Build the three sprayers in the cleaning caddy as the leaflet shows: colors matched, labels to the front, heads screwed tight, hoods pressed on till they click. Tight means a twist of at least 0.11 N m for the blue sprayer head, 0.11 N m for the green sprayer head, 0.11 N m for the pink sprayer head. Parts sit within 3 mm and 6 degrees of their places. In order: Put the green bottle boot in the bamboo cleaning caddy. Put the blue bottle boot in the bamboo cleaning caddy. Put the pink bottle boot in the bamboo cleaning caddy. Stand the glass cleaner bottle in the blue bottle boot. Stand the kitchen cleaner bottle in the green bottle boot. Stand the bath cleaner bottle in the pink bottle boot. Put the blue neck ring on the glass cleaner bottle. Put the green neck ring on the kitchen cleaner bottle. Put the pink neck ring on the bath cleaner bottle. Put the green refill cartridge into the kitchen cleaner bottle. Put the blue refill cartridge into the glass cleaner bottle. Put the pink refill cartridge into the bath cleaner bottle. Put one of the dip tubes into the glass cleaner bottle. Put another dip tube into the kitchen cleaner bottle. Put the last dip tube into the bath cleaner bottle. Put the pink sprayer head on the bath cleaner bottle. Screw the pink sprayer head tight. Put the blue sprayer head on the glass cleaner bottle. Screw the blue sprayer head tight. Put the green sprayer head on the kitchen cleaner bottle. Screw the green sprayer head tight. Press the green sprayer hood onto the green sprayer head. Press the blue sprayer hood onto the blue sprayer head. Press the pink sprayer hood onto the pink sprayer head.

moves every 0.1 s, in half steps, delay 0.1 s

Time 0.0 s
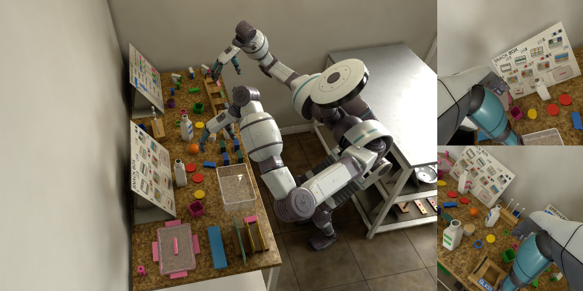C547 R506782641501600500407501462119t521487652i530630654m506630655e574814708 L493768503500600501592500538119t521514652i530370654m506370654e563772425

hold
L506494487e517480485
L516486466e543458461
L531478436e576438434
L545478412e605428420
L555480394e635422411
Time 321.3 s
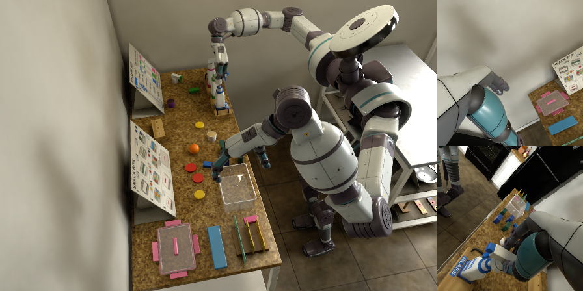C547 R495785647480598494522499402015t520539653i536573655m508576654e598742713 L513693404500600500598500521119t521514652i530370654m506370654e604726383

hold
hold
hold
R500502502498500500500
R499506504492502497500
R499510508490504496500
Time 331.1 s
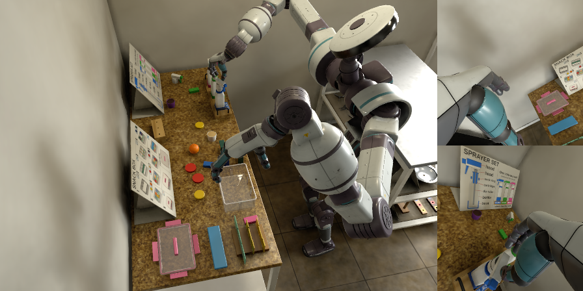C547 R495787646503600503425501566038t522528653i534587654m509587654e590703708 L513693403500600501598500521119t521514652i530370654m506370654e604726383

R500502500500472502500
R500500498500474500500e530468503
R500498500498474500500
R502500502498474500500
R501498504498474502500
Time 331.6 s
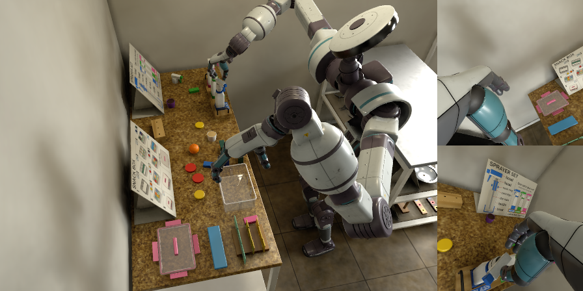C547 R495787646502600503411501546038t522528653i534587654m509587654e598704711 L513693403500600501598500521119t521514652i530370654m506370654e604726383

R501500504498474502500
R499500504498460502500
R502502502496438499500
R502498502496428499500
R502496502496448501500
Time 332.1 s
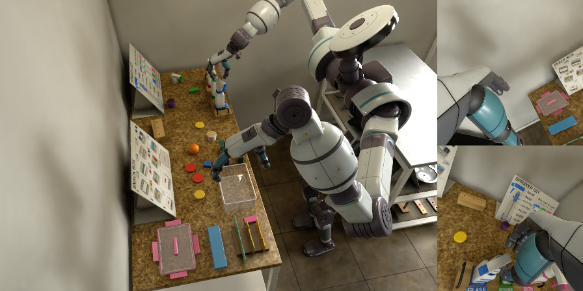C547 R495788647501600502400501507038t522528653i534587654m509587654e606690708 L513693404500600500598500521119t521514652i530370654m506370654e604726383

R499498504498476502500
R498500502498490500500
R498502502498494500500
R500500500498494500500
hold
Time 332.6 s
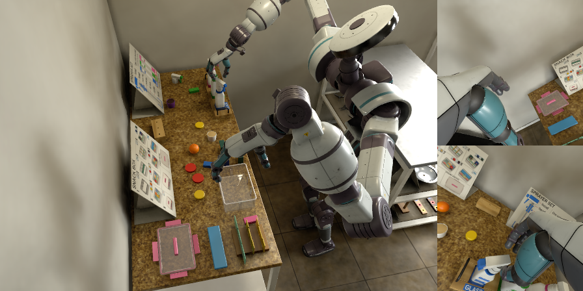C547 R495787647500600501401500488038t522528653i534587654m509587654e609683706 L513693404500600500598500521119t521514652i530370654m506370654e604726383

R500498500500496500500
R500500500500494500500
R500500500500492500500
R500500500500494500500
R500500500500494500500
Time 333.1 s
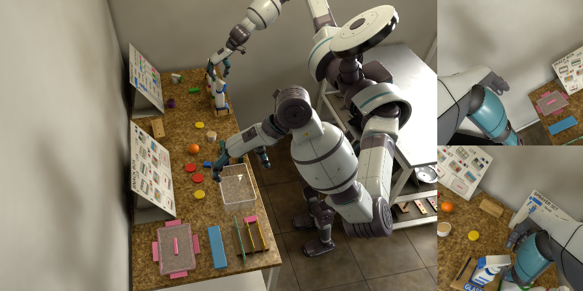C547 R495787647500600501402500482038t522528653i534587654m509587654e609682705 L513693404500600500598500521119t521514652i530370654m506370654e604726383

R500500500500494500500
R500500502500494500500
R500500502500494500500
R500500500500494500500
R500500500498494500500
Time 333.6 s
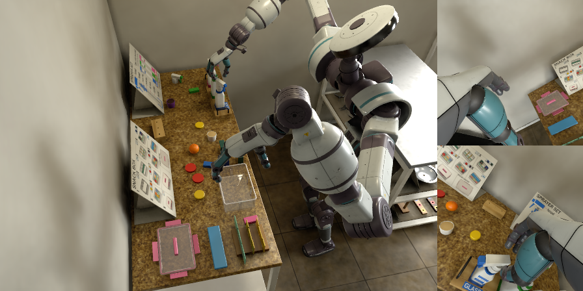C547 R495787647499600501403500477038t522528653i534587654m509587654e609680705 L513693404500600500598500521119t521514652i530370654m506370654e604726383

hold
R500500500500496500500
R500500500500494500500
R500500500500492500500
R500500500500494500500
